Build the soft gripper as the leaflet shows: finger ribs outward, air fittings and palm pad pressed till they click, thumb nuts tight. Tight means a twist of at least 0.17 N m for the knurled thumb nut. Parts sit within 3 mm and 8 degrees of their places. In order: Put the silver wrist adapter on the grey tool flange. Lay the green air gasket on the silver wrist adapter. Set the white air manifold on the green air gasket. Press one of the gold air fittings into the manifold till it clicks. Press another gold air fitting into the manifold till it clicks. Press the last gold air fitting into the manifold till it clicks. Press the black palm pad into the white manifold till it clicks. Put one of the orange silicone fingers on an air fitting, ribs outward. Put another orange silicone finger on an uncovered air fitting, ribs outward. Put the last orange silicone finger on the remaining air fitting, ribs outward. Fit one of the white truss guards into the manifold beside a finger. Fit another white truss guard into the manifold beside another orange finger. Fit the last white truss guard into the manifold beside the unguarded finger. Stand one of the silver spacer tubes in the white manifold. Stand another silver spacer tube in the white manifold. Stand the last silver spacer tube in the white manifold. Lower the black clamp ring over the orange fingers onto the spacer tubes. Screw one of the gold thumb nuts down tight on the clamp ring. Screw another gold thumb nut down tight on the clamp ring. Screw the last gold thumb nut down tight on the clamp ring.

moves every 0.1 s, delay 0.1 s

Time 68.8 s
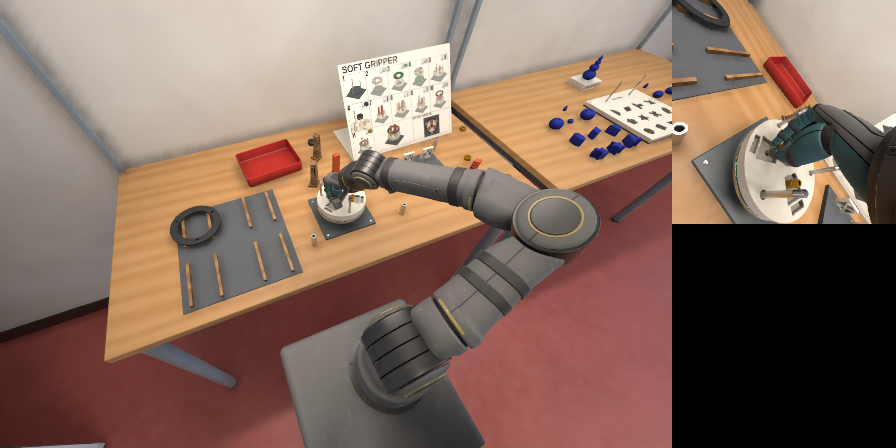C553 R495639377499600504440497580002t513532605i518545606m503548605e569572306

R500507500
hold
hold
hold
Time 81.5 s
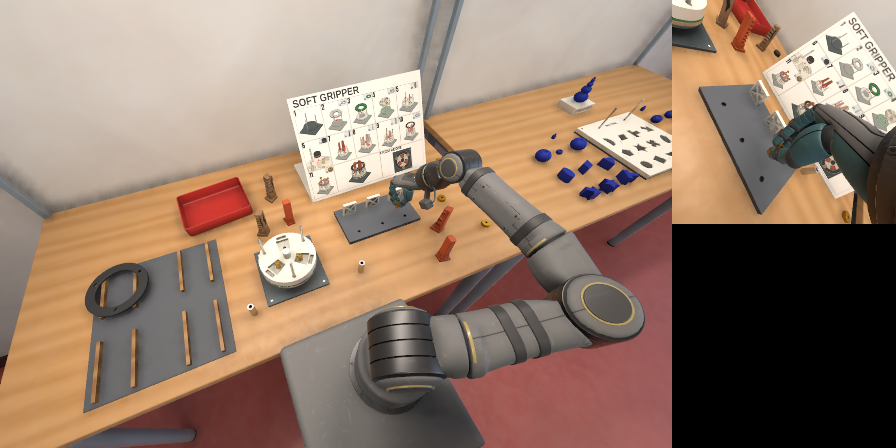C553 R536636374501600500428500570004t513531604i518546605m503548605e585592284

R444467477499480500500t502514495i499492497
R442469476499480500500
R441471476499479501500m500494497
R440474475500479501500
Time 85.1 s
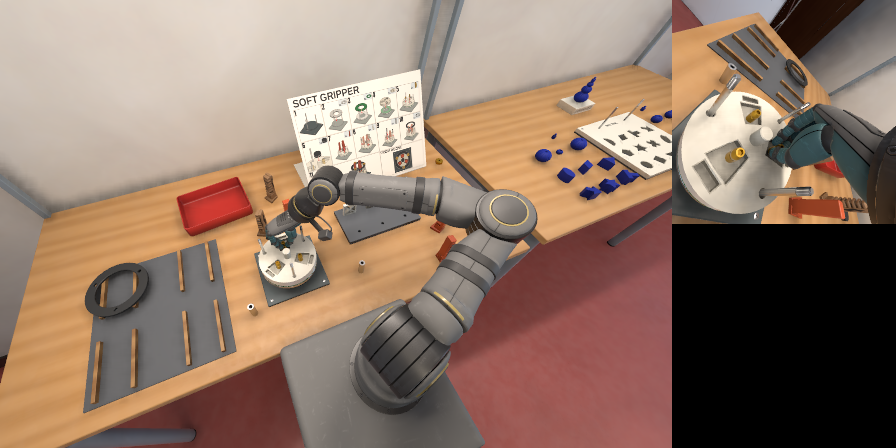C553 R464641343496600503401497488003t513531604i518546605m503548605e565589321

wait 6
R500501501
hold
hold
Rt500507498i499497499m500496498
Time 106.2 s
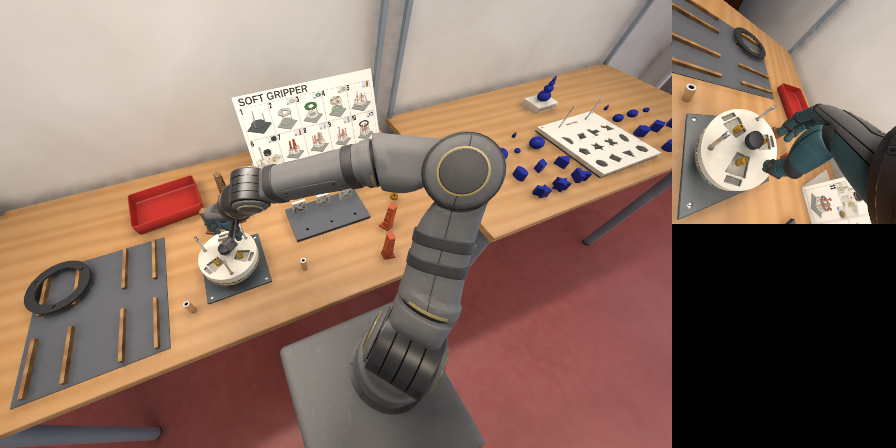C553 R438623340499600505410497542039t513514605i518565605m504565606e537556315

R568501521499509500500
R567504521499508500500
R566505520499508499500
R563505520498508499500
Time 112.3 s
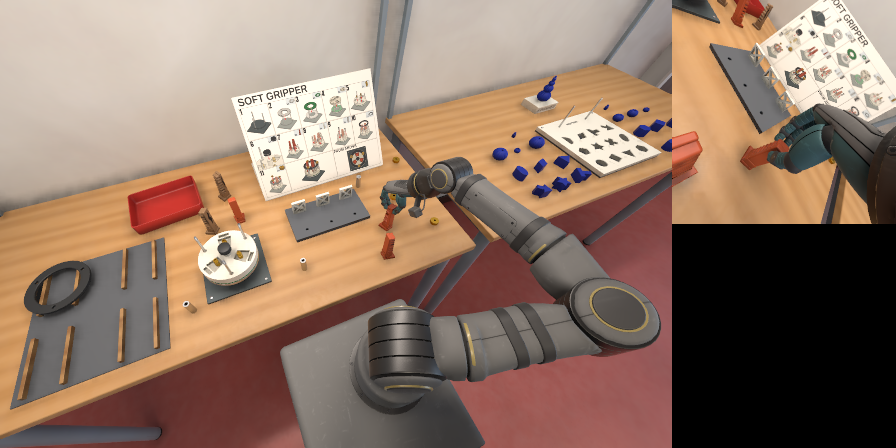C553 R533639370500600500433500575014t513525604i517552605m503551605e584589281

hold
hold
hold
R498494500500499500500
R494483499500497500500e500499501
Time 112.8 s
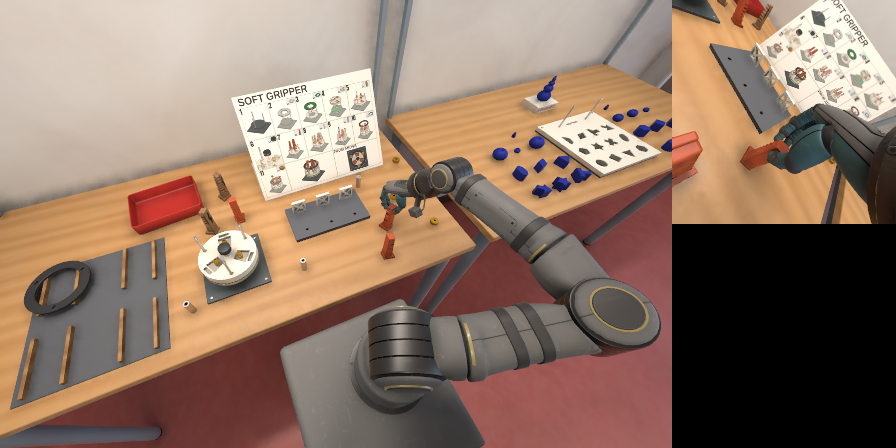C553 R533639370500600500433500575014t513525604i518552605m503551605e584589281

R483475495500492499500e499497505
R469472490500486499500e498497511
R456476485500480500500e497498517
R449480483500477500500e496499522
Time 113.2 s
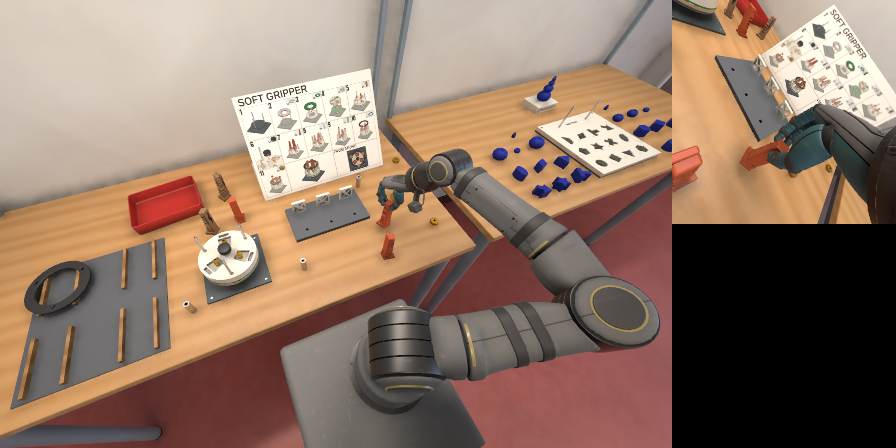C553 R527632368500600500426500568014t513525604i518552605m503551605e584588284

R447483481499475500500e495501527
R446485481499475500500
R446487481499475500500
R446488481500475501500
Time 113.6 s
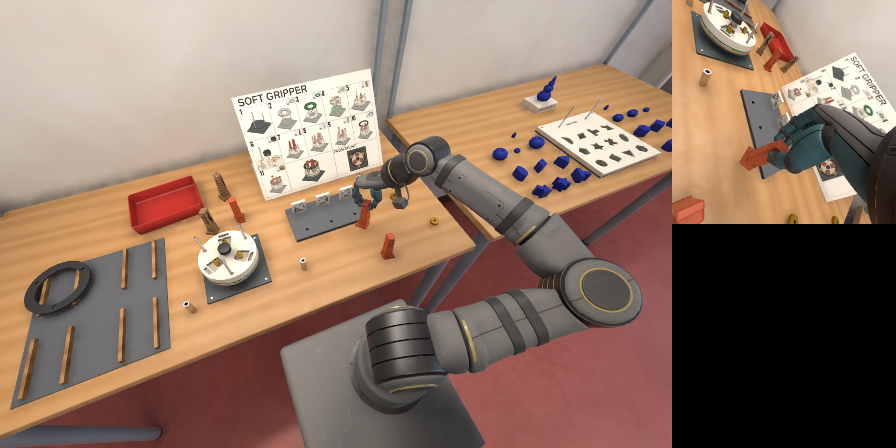C553 R512627363500600500413500549014t513525604i518552605m503551605e583588290

R446488482500475501500
R447487481500475501500
R447487482500475500500e479499541
R446487481500475500500e475499542
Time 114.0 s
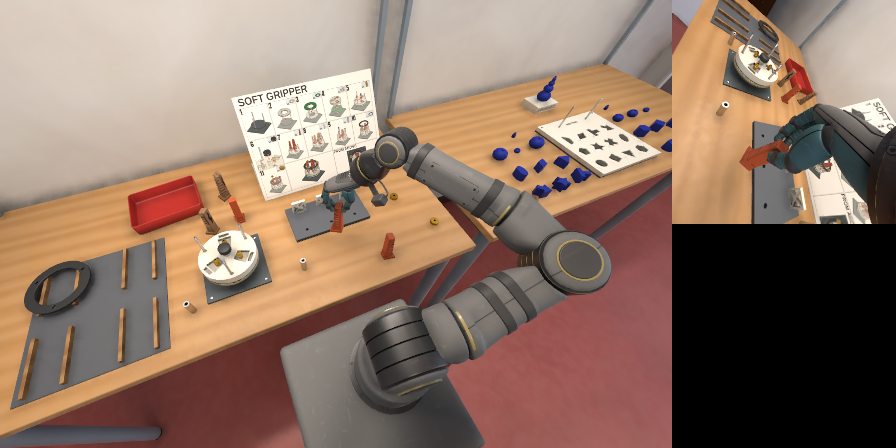C553 R495623357500600500403500523014t513525604i518552605m503551605e578587301

R446488481500476500500
R446488481500476500500
R447488481500476501500
R447487481500475501500
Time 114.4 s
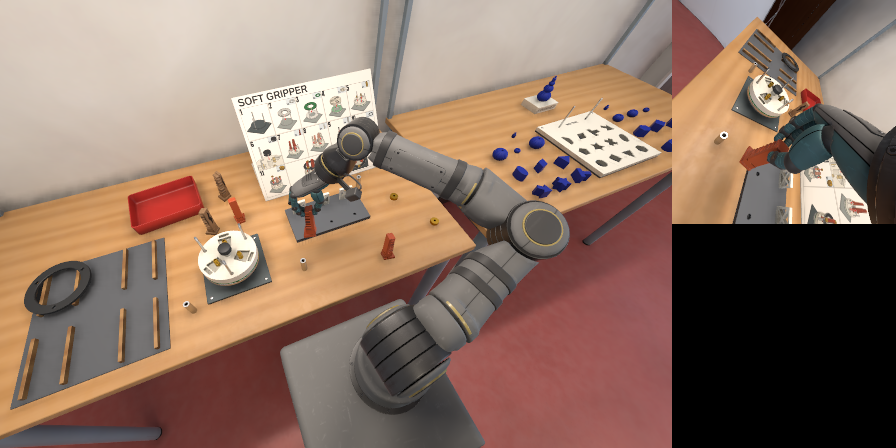C553 R478619351501600500400501495014t513525604i518552605m503551605e569586315

R447488481500475501500
R447487481500475500500e450499535
R447488481500475500500
R446487481500475500500
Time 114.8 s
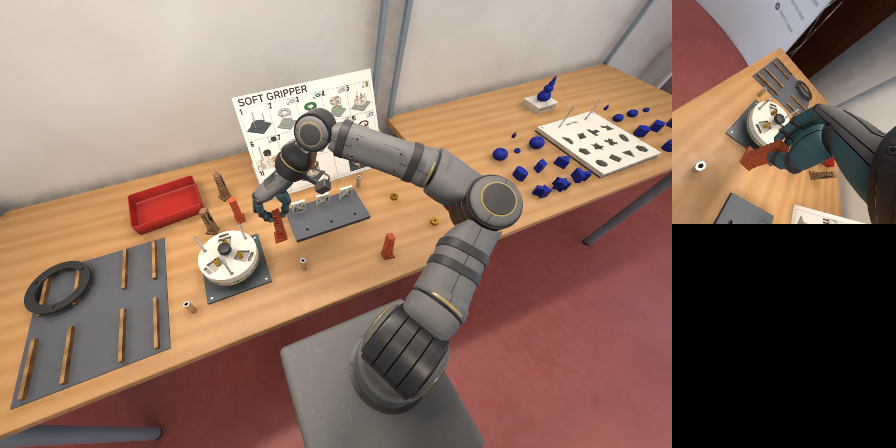C553 R461615344500600500405500468014t513525604i518552605m503551605e555584327

R446488481500476501500
R446488481500476501500
R447490481500476501500
R447493481500475500500e430504508
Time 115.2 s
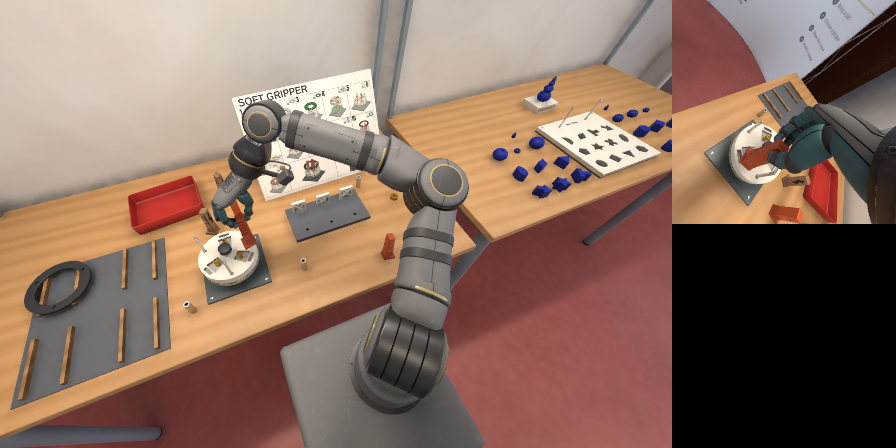C553 R444611338500600500418500443014t513525604i518552605m503551605e536583335

R453500483500478500500e438505503
R463509486500483500500e451509501
R476513491500489501500
R488511496
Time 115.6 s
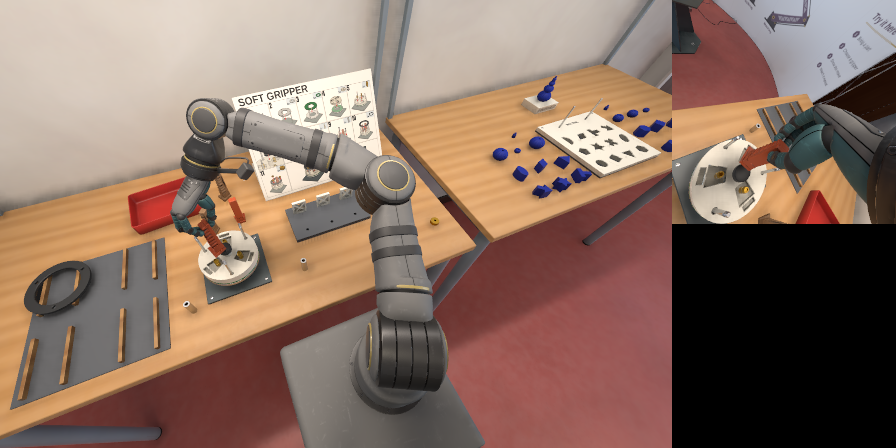C553 R428610333501600500435500424014t513525604i518552605m503551605e516584337

hold
hold
hold
R501499500
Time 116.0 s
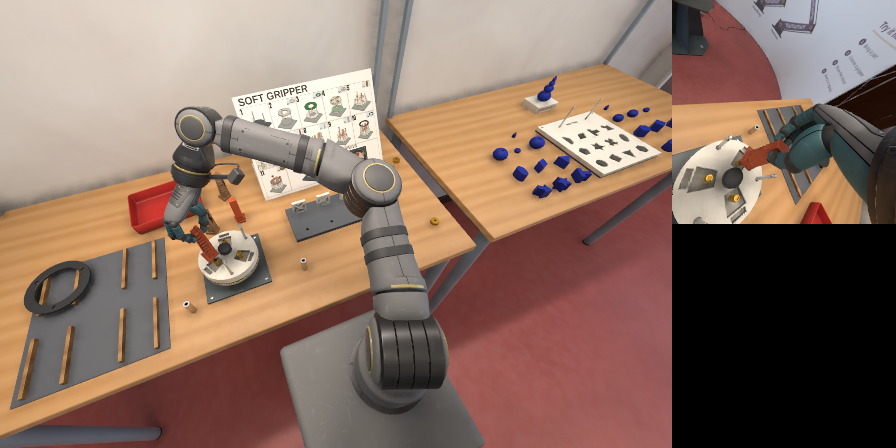C553 R425613332500600500438500421014t513525604i518552605m503551605e512586337

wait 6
R502499500
hold
hold
hold
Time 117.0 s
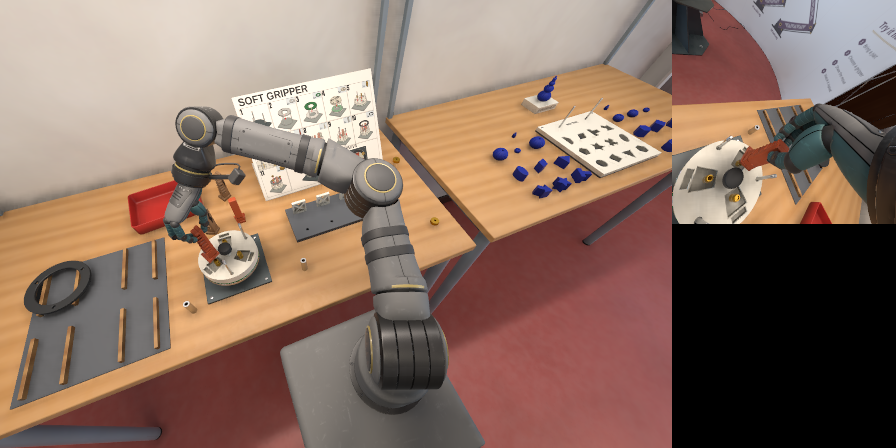C553 R425613332500600500438500421014t513525604i518552605m503551605e513586337

hold
R500503500500499500500
R500507499500498500500
R500511499499497500500
R501512499
R501512499499498500500
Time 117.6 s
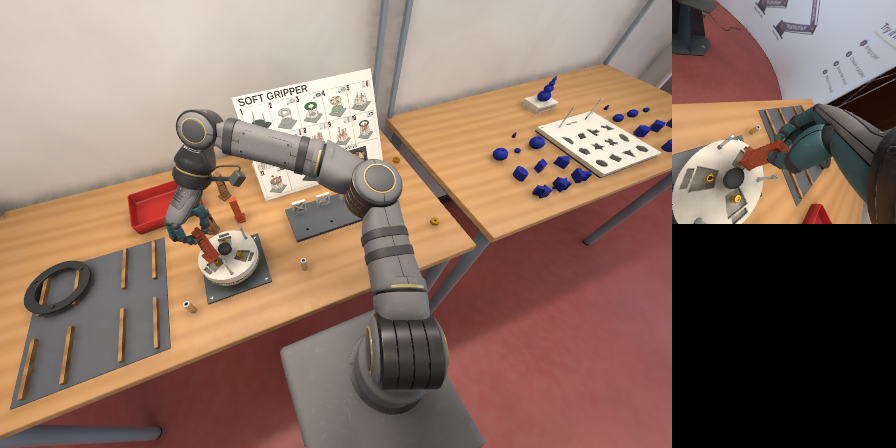C553 R425615331500600500440500420014t513525604i518552605m503551605e512587337

R501510500t500511497m501494497
R501509500
R500509500
R500509500
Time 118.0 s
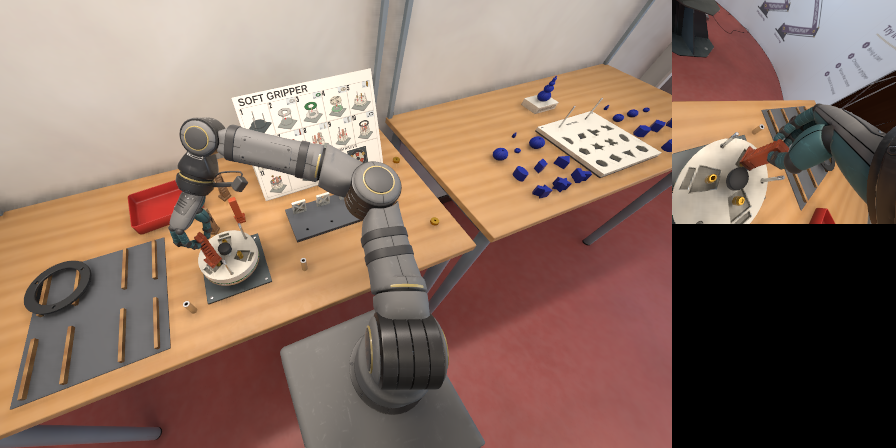C553 R425618331500600499441499419014t513525604i518551605m504551605e513588337

R500509500
R501508500
R501508500
R501508501
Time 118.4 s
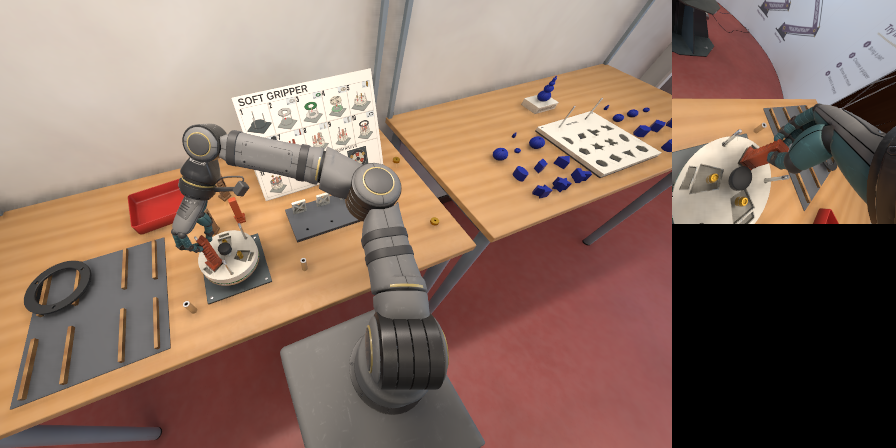C553 R425621331500600499441499419014t513525604i518551605m504551605e513589338

R501508501
R501506501
hold
hold
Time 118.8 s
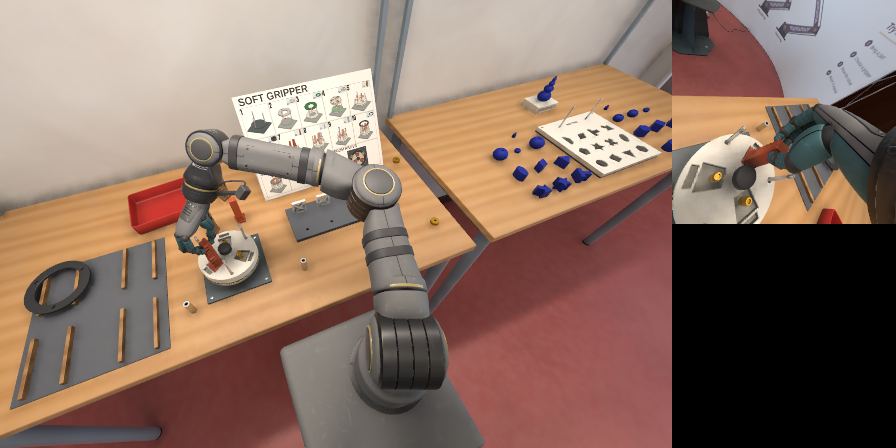C553 R425624331500600499441499419014t513525604i518551605m504551605e513590338

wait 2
R500500500t500506499i500497499m500497499
Rt500499500i500499500m500499500
R500499500i500501500m500501500
R501498500t500499500i500502500m500502500
R501488500t500499500i500503500m500503500
R502478501t500498500i500503500m500503500
R510471502500501500500t500493500i500508500m500509500
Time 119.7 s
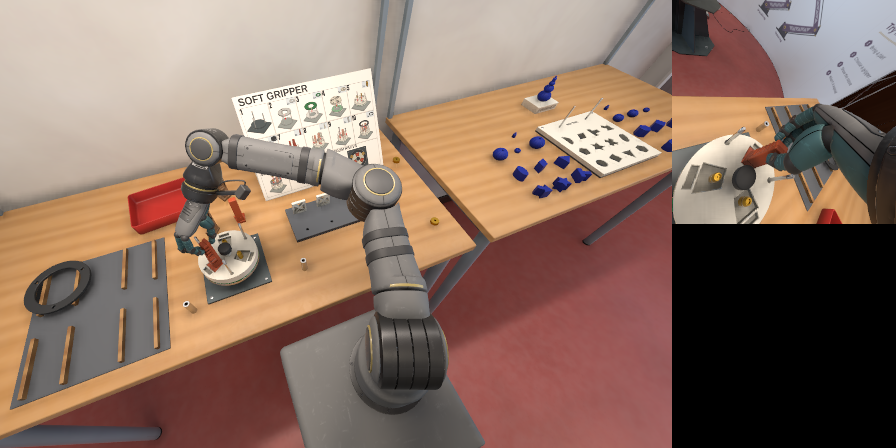C553 R425623331500600499441499419019t513522604i518554605m504554605e513590338

R522472503500503500500e520490499
R540482505500506500500t500496500i500506500e540496501
R553492508500509500500e556501500
R563501509500510500500e567505496
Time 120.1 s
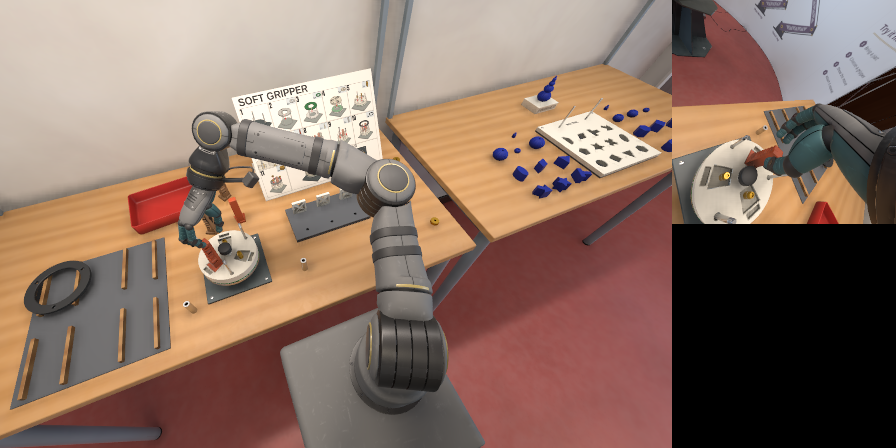C553 R435615332499600499437499423032t513517604i518561605m504562605e523587338

R567506510500511500500
R568509509500511500500
R567509509500511499500
R565510509500510499500e561512475
